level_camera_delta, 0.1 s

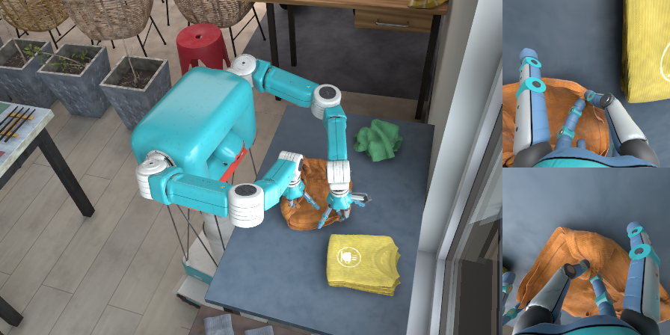R -6 1311 997, 0 100 0, 26 0 96, 0, tips 0 -2 124, 76 0 121, 0 10 128, -83 0 119. L 150 1317 938, 6 100 -6, 43 -8 -90, 0, tips 0 5 124, 85 0 118, 0 -8 124, -85 0 118. Base. Camera 1369, -9 74 67, 99 12 0

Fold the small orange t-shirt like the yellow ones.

R500496501500500500500t500533469i498500501m500450447r499500500 L501496501500500500500t500468471i501500500m500542456r500500499
